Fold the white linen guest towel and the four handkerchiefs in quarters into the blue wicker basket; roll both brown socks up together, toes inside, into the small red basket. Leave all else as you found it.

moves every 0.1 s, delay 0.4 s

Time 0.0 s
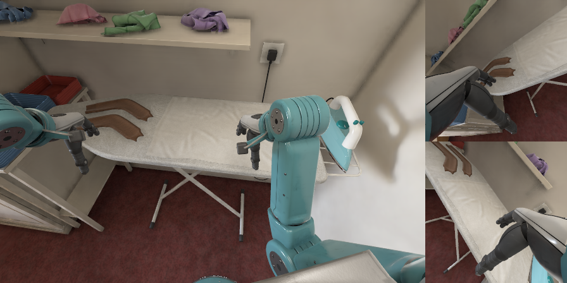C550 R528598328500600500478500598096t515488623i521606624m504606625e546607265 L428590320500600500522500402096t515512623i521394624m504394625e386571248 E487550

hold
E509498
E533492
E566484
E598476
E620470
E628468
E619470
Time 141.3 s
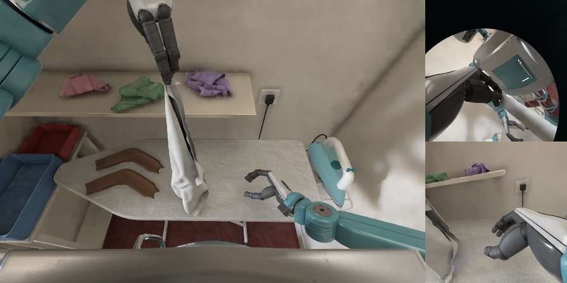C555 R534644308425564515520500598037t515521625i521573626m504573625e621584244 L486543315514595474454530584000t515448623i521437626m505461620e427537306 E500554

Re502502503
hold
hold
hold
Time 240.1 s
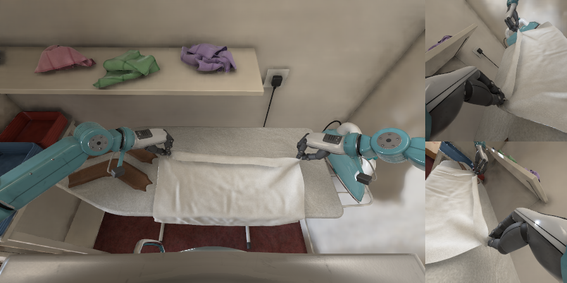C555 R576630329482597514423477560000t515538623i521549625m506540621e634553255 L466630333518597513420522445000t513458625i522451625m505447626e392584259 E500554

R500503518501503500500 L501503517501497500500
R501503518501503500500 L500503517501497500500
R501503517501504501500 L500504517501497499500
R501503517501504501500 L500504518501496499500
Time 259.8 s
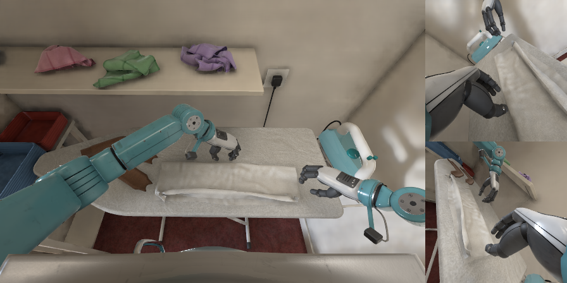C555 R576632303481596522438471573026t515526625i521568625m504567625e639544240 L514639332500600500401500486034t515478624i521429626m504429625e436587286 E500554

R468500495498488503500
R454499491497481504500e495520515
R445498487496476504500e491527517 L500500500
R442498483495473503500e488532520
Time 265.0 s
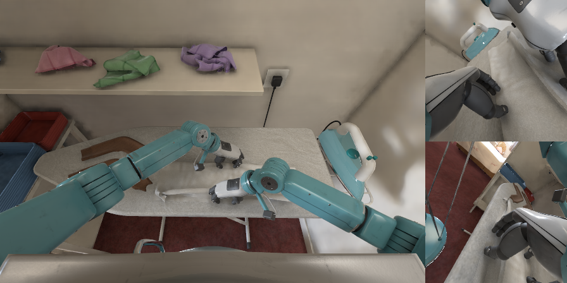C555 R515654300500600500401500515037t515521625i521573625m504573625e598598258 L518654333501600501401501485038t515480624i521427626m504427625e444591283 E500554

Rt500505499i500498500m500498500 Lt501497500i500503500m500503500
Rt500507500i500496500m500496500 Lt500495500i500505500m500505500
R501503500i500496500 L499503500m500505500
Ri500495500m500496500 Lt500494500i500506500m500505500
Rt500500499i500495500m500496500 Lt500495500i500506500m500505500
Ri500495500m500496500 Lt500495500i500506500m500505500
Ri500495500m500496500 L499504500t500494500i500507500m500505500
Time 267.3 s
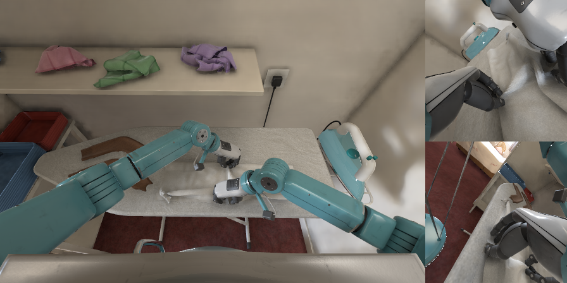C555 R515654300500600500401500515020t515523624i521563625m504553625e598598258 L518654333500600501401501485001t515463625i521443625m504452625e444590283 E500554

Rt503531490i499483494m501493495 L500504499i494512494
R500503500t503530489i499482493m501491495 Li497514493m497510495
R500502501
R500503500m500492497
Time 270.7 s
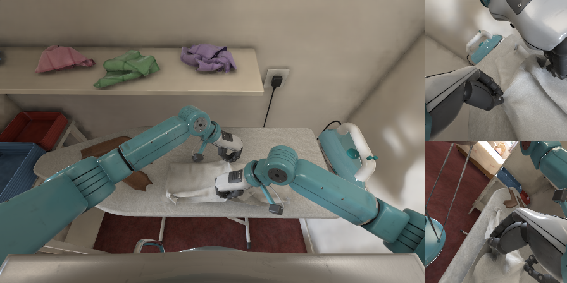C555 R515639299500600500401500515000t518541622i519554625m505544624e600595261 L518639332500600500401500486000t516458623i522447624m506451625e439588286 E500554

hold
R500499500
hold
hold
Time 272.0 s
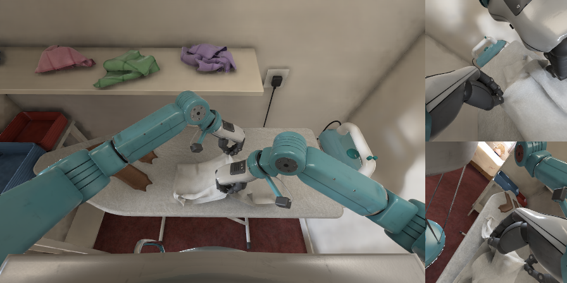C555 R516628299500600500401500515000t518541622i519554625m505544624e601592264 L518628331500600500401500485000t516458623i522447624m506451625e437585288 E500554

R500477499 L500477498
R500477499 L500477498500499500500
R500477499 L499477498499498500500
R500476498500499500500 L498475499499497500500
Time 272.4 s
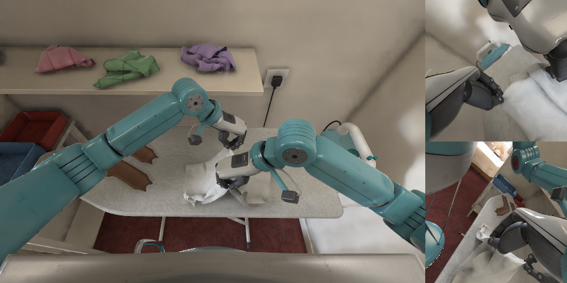C555 R515618298500600500401500515000t518541622i519554625m505544624e601590268 L518618330500600500401500484000t516458623i522447624m506451625e435583290 E500554

R500474498 L498474499500497500500
R499473498500499500500 L497473498500496500500
R499474498500498499500 L496474498500496500500
R499476498 L495476499500496500500
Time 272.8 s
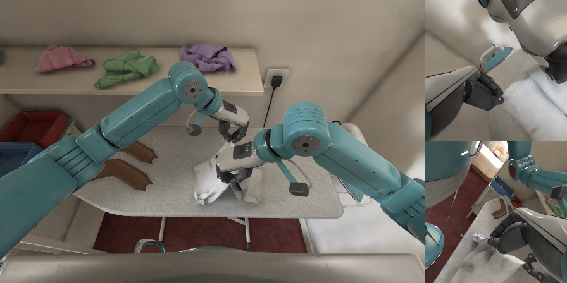C555 R515606298500600500401500515000t518541622i519554625m505544624e601587273 L517606329500600500402500481000t516458623i522447624m506451625e435579292 E500554

R499479499500499500500 L494479499500496500500
R499484499e493496509 L494484498499495501500
R498488500500498500500 L492488498499493501500
R496491501500498500500 L489491499500491501500
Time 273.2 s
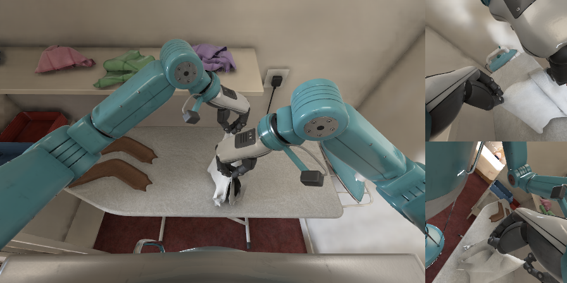C555 R515595297501600500401501513000t518541622i519554625m505544624e599583279 L516595328500600500403500476000t516458623i522447624m506451625e434576295 E500554

R494492501499498500500 L486492499500490501500
R492493500499498500500 L482493499499490501500
R491493500500498500500 L480494499499491501500
R489494500 L478495498499491501500i497515493
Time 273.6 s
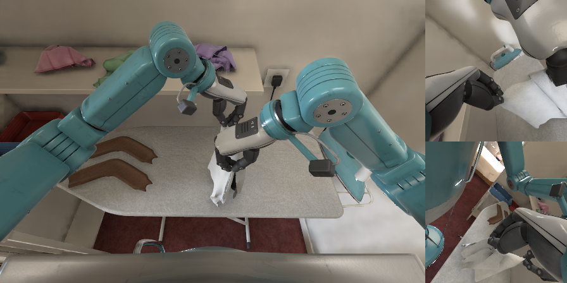C555 R514588296500600501401500511000t518541622i519554625m505544624e596580283 L513588327499600499406499467000t516458623i522447624m506451625e432573296 E500554

R488495501500498500500 L477495498499490502500
R488496501 L476496498499490502500
R488497500500498500500 L477497498500490501500
R489498500 L478497498500490501500
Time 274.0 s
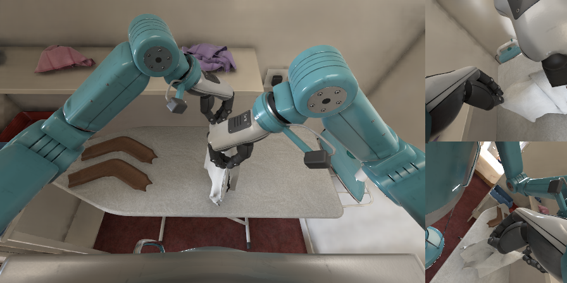C555 R511585296500600500400500508000t518541622i519554625m505544624e592579287 L505585327498600498411497454000t516458623i522447624m506451625e427572295 E500554

R489498500501498501500 L478498498499490501500
R488499501 L479499497499491501500
R488499501500499501500 L478499496499491501500
R487499500500498502500 L478499496499490501500
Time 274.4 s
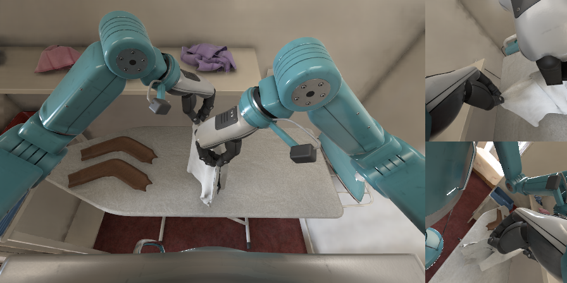C555 R506583297501600500400501505000t518541622i519554625m505544624e587577290 L494583326497600497420496440000t516458624i518445624m506452625e420572293 E500554

R487499500 L478499496499490501500
R487499500500498501500 L478500495499490501500
R486499500500498501500 L477500495499490501500
R485500500500499501500 L476499495499490501500
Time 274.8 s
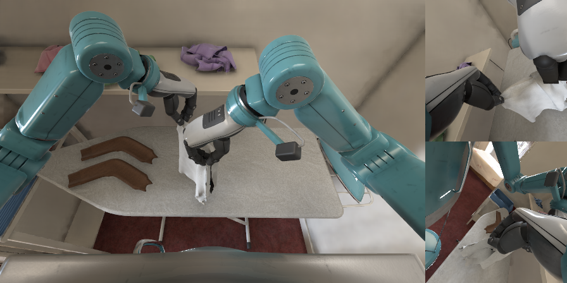C555 R500582297499600500400499503000t518541622i519554625m505544624e582577292 L485582324496600496429494430000t516458624i518445624m506452625e413572290 E500554

R485500500500499502500 L477500494499491501500
R486500500 L479500494499492501500
R488500500500499501500e493495504 L482500495499492501500e485495491
R491500500e498492505 L486500496499494501500e486493493
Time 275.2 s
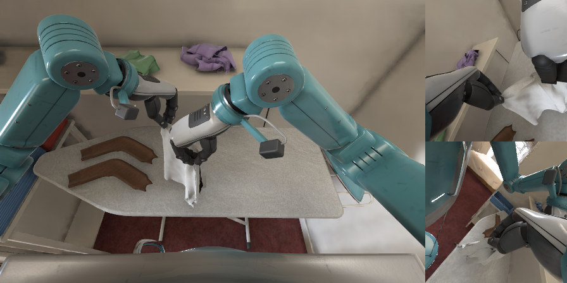C555 R494582297497600500400497500000t518541622i519554625m505544624e577577293 L475582322496600494441493420000t516458624i518445624m506452625e406572286 E500554

R494499500500499501500e500493504 L490500497500496501500e489493495
R497500500e501496502 Le494496497
Re501498501
R501500500
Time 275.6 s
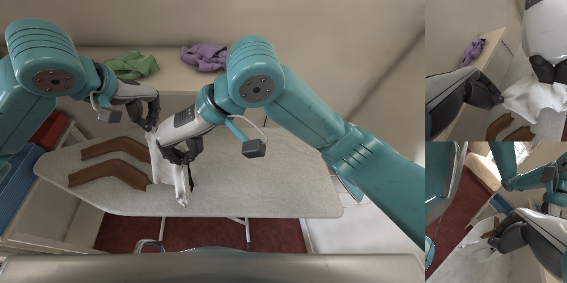C555 R488582297496600500400496499000t518541622i519554625m505544624e573576295 L466582320496600492452491413000t517458624i517445624m506452625e400571281 E500554

hold
hold
hold
hold
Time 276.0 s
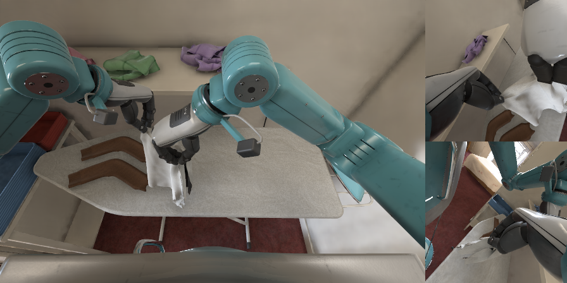C555 R487582297495600500400495498000t518541622i519554625m505544624e573574296 L465582319496600492454491412000t517458624i517445624m506452625e397569280 E500554

hold
hold
hold
hold
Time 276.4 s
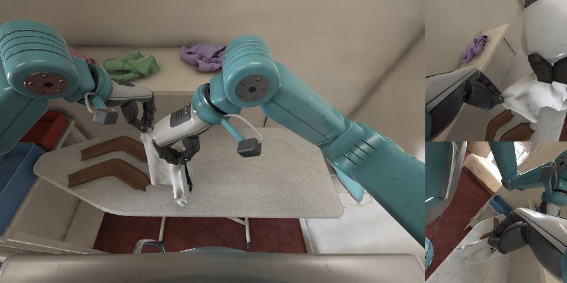C555 R487582297495600500400495498000t518541622i519554625m505544624e573574296 L465582319495600492454491412000t517458624i517445624m506452625e397569280 E500554

hold
hold
hold
hold
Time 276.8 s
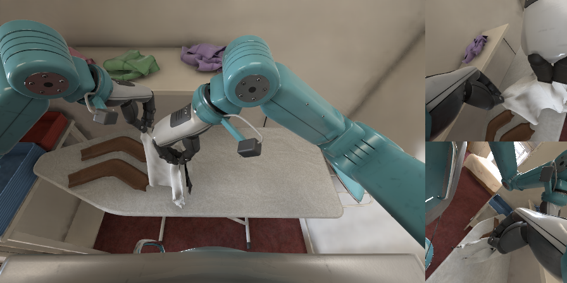C555 R487582297495600500400495498000t518541622i519554625m505544624e573574296 L465582319495600492454491412000t517458624i517445624m506452625e397569280 E500554

hold
hold
hold
hold
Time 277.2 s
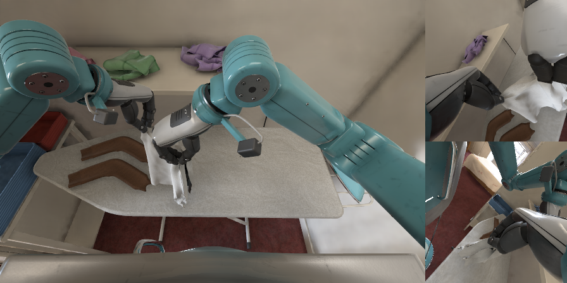C555 R487582297495600500400495498000t518541622i519554625m505544624e573574296 L465582319495600492454491412000t517458624i517445624m506452625e397569280 E500554

hold
hold
hold
hold
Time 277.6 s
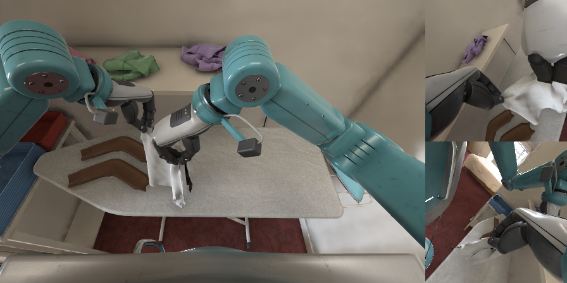C555 R487582297495600500400495498000t518541622i519554625m505544624e573574296 L465582319495600492454491412000t517458624i517445624m506452625e397569280 E500554

hold
hold
hold
hold
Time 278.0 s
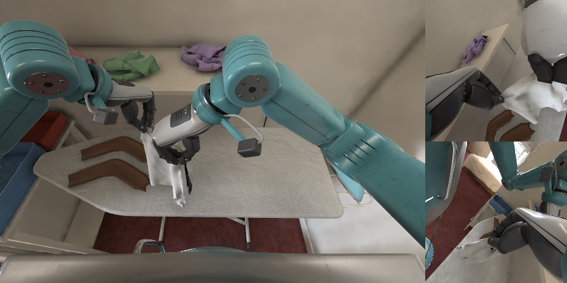C555 R487582297495600500400495498000t518541622i519554625m505544624e573574296 L465582319495600492454491412000t517458624i517445624m506452625e397569280 E500554

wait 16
B500502501
B499510507
B498523517
B497536527
L494500500 B496546534
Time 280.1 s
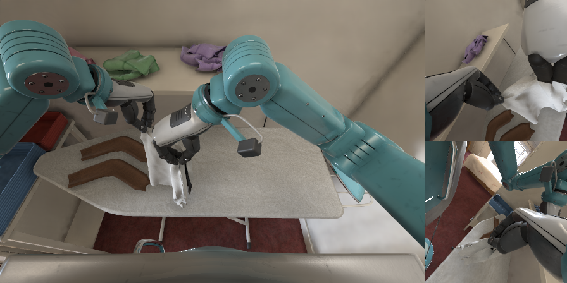C555 R487582297495600500400495498000t518541622i519554625m505544624e573574296 L465582319495600492454491412000t517458624i517445624m506452625e397569280 E500554

B495554540
B495558543
B495560545
B494558544
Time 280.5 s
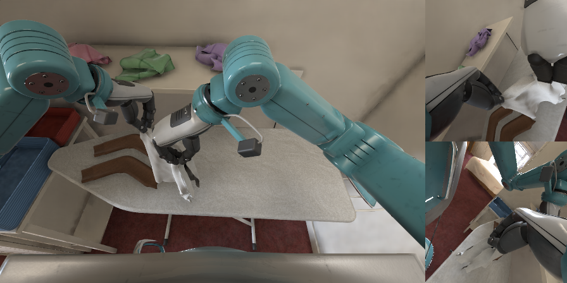C555 R487582297494600500400494498000t518541622i519554625m505544624e572574296 L464582319495600492454490412000t517458624i517445624m506452625e396569280 E500554

B495554540
B496546534
B497536527
B498524518
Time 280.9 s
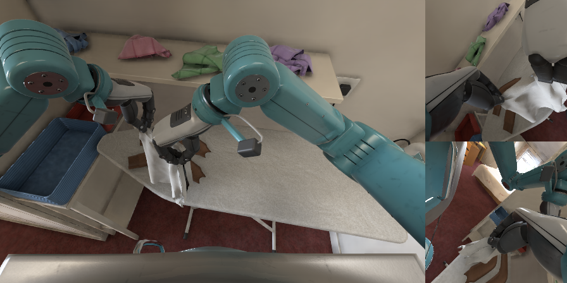C555 R487582297495600500400495498000t518541622i519554625m505544624e573574296 L464582319495600492454491412000t517458624i517445624m506452625e397569280 E500554

B499511509
B502505506
B508510512
B515520523
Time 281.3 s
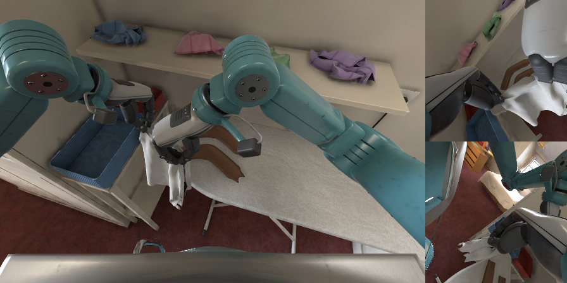C555 R487582297495600500400495498000t518541622i519554625m505544624e574574296 L465582319496600492454491412000t517458624i517445624m506452625e398569280 E500554

B521531534
B526540543
B530546549
B532550554
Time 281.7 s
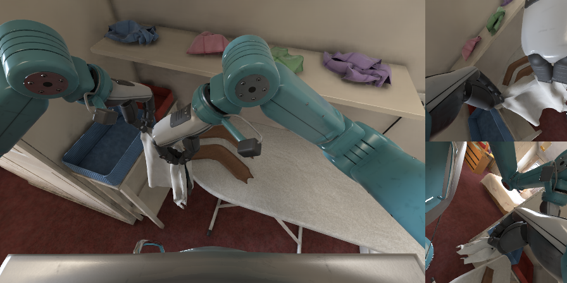C555 R487582298494600500400494498000t518541622i519554625m505544624e572574297 L464582319495600492454491412000t517458624i517445624m506452625e395570281 E500554

B533552557
B534553558
B533551556
B531547552
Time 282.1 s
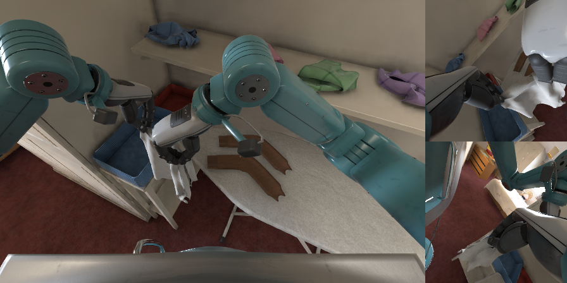C555 R487582297495600500400495498000t518541622i519554625m505544624e569574299 L464582319495600492454491412000t517458624i517445624m506452625e393569280 E500554

B527541546
B522534538
B517526529
B512516518
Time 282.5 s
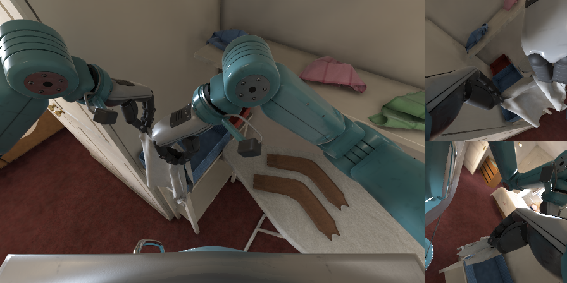C555 R487582297495600500400495498000t519542622i519555625m505544624e569574299 L465582319496600492454491412000t517458624i517445624m506452625e393569279 E500554

B505506508
hold
hold
hold
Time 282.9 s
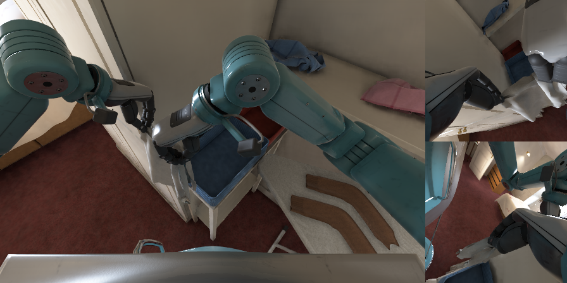C555 R487582297495600500400495498000t519542622i519555625m505544624e574574296 L465582319496600492454491412000t517458624i517445624m506452625e398569280 E500554

hold
hold
hold
hold
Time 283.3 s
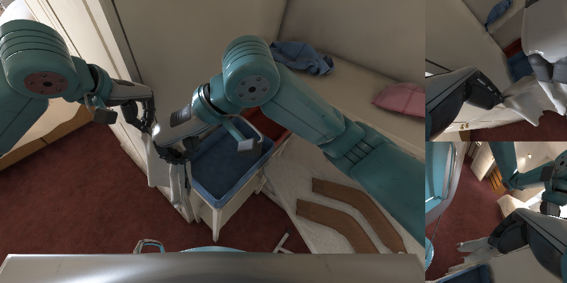C555 R487582297495600500400495498000t519542622i519555625m505544624e573574296 L464582319495600492454491412000t517458624i517445624m506452625e396569280 E500554

hold
hold
hold
hold
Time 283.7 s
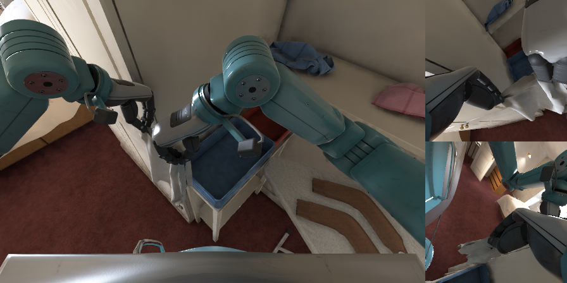C555 R487582297495600500400495498000t519542622i519555625m505544624e573574296 L464582319495600492454491412000t517458624i517445624m506452625e397569280 E500554

hold
hold
hold
hold
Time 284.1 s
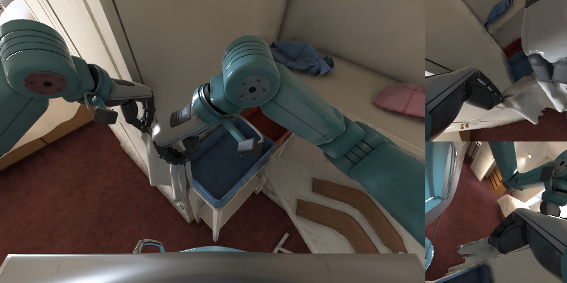C555 R487582297495600500400495498000t519542622i519555625m505544624e573574296 L464582319495600492454491412000t517458624i517445624m506452625e397569280 E500554

hold
hold
hold
L500500500
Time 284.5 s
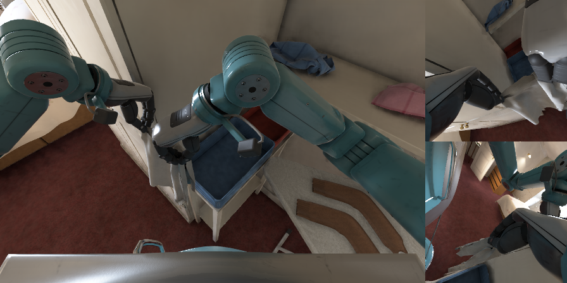C555 R487582297495600500400495498000t519542622i519555625m505544624e573574296 L464582319495600492454491412000t517458624i517445624m506452625e397569280 E500554

hold
hold
hold
hold
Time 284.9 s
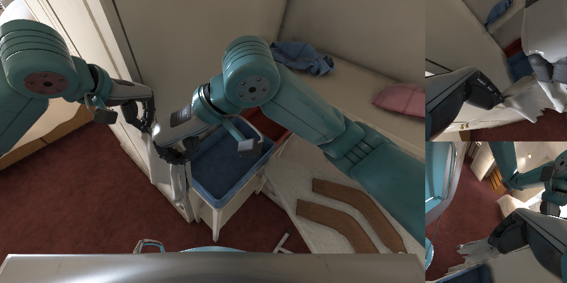C555 R487582297495600500400495498000t519542622i519555625m505544624e573574296 L464582319495600492454491412000t517458624i517445624m506452625e397569280 E500554

hold
hold
hold
hold
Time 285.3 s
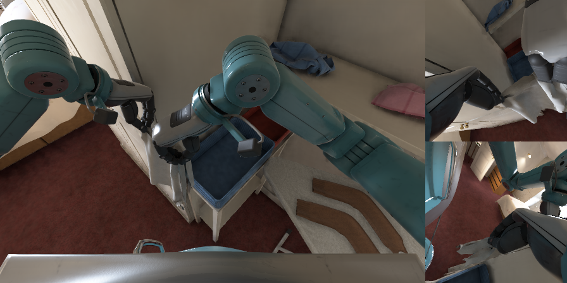C555 R487582297495600500400495498000t519542622i519555625m505544624e573574296 L465582319495600492454491412000t517458624i517445624m506452625e397569280 E500554

hold
hold
hold
hold
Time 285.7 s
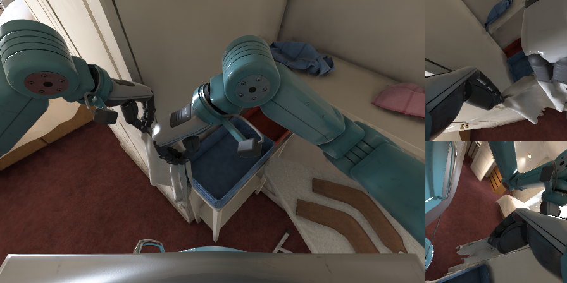C555 R487582297495600500400495498000t519542622i519555625m505544624e573574296 L465582319495600492454491412000t517458624i517445624m506452625e397569280 E500554

hold
hold
hold
hold
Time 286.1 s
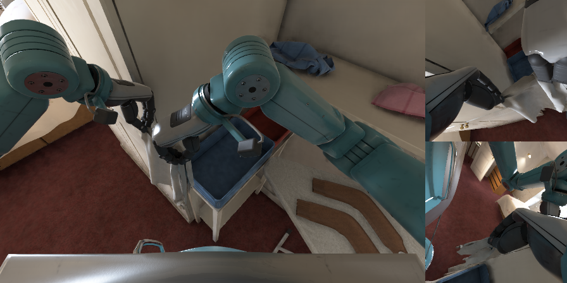C555 R487582297495600500400495498000t519542622i519555625m505544624e573574296 L465582319495600492454491412000t517458624i517445624m506452625e397569280 E500554

hold
hold
hold
hold
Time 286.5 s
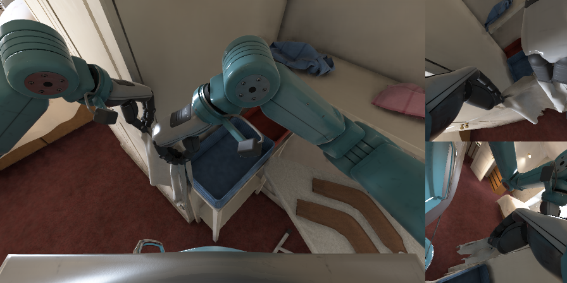C555 R487582297495600500400495498000t519542622i519555625m505544624e573574296 L465582319495600492454491412000t517458624i517445624m506452625e397569280 E500554

hold
hold
hold
hold
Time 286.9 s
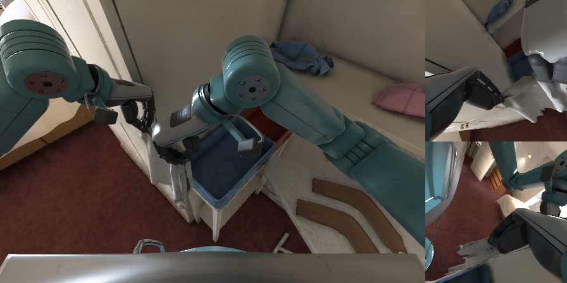C555 R487582297495600500400495498000t519542622i519555625m505544624e573574296 L465582319495600492454491412000t517458624i517445624m506452625e397569280 E500554

hold
hold
hold
hold
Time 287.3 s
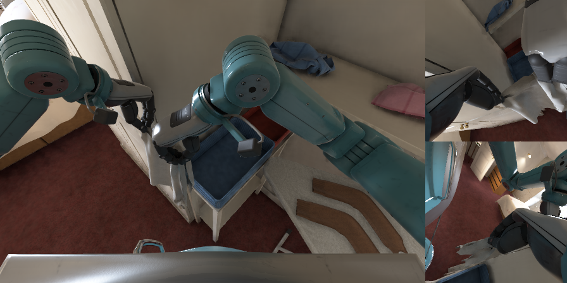C555 R487582297495600500400495498000t519542622i519555625m505544624e573574296 L465582319495600492454491412000t517458624i517445624m506452625e397569280 E500554

hold
hold
hold
hold
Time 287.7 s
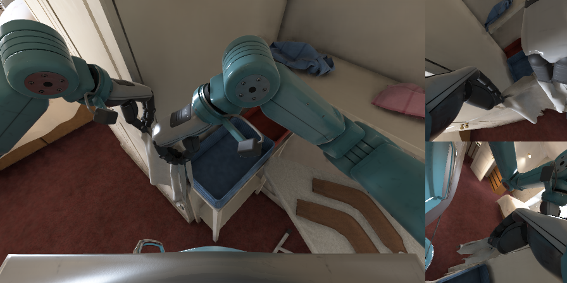C555 R487582297495600500400495498000t519542622i519555625m505544624e573574296 L465582319495600492454491412000t517458624i517445624m506452625e397569280 E500554

hold
hold
hold
hold
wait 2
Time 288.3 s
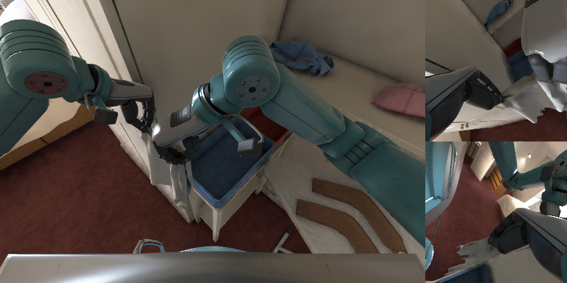C555 R487582297495600500400495498000t519542622i519555625m505544624e573574296 L465582319495600492454491412000t517458624i517445624m506452625e397569280 E500554

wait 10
R500501500 L500501500
R500504500e501503501 L500504500e500504500
R500510500e502508503 L500510500e500510501
R500517500e503514504 L500517501e499517502
R500522501e503518504 L500522501e499521501
R500526501e504521502 L499527500e498524499
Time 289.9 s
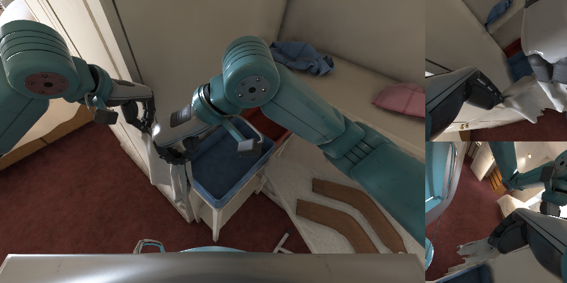C555 R487582297495600500400495498000t519542622i519555625m505544624e573574296 L465582319495600492454491412000t517458624i517445624m506452625e397569280 E500554

R500524500e502521503 L499525500e499523500
R500522499e501521503 L500522500e499522502
R500519500e501519504 L500519501e500520504
R501519500e501519504 L500520500e499520503
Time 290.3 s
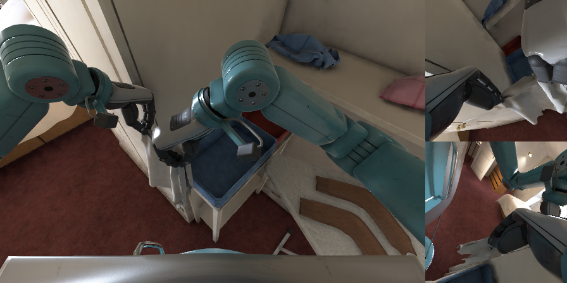C555 R487583296495600500400495498000t519542622i519555625m505544624e574573296 L465583318495600492454491412000t517458624i517445624m506452625e397570279 E500554

R501520500e501520504 L500520500e499520503
R500521500e500520504 L500520500e499521503
R500521500e500520504 L500520500499500500500e500521503
R500518500e500519505 L500519500e500520504
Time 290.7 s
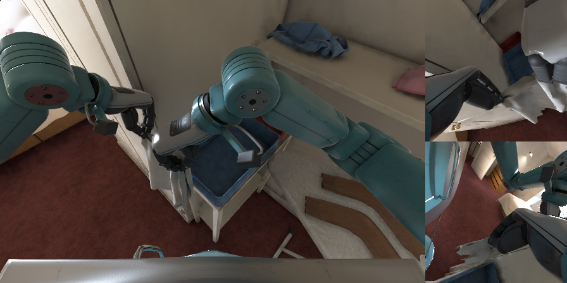C555 R487584294495600500400495498000t519542622i519555625m505544624e575572295 L465584316495600492454491412000t517458624i517445624m506452625e396570277 E500554

R500519500e500519505 L500519500e499520504
R500520500e500520505 L499519500e499520504
R500520500e500520506 L499519500e499521504
R500519500e500519507 L500519500e499521505
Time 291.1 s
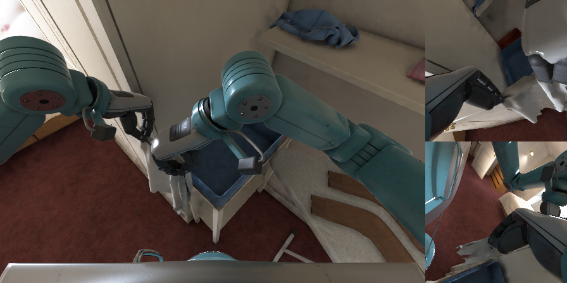C555 R487584292495600500400495498000t519542622i519555625m505544624e575572294 L465584314495600491454490412000t517458624i517445624m506452625e396570276 E500554

R500516500e500517508 L500517500e500520507
R500511499e499513508 L500512500e500516508
R500505499e499506505 L500505500501500500500
Re501501501
